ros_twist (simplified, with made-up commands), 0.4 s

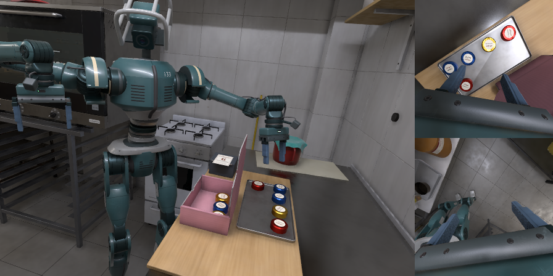R 256 -377 297, 0 0 -100, 0 -100 0, 110. L 531 334 200, 26 -2 -97, -2 -100 1, 73. Base. Camera 1094 -344 529, -80 52 -31, 52 85 10

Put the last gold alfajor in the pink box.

right_twist: {linear: {x: 0.000, y: 0.000, z: 0.000}, angular: {x: 0.00, y: 0.00, z: 0.00}}
right_gripper: {position: 0.110}
left_twist: {linear: {x: 0.142, y: -0.018, z: -0.163}, angular: {x: -0.01, y: -0.01, z: 0.02}}
left_gripper: {position: 0.073}
cmd_vel: {linear: {x: 0.000, y: 0.000}, angular: {z: 0.000}}
